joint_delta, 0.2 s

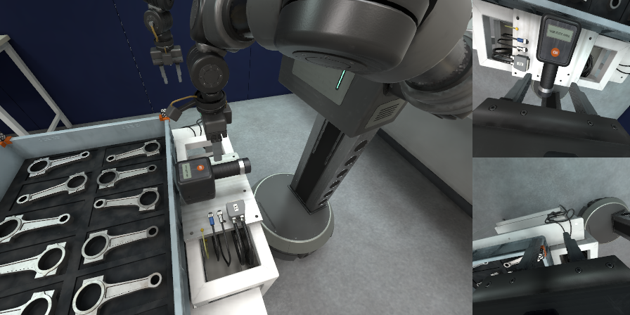R joints 123 56 -127 107 -76 14 -122, 474 -436 232, 0 0 -100, -98 18 0, 47. L joints 115 4 -107 103 -69 20 -1, 468 29 257, 0 0 -100, -18 -98 0, 75. Torso joints 689. Base. Camera 582 393 632, -30 -60 -75, -90 43 1

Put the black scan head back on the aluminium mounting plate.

L502498500495497507495500 B500500500
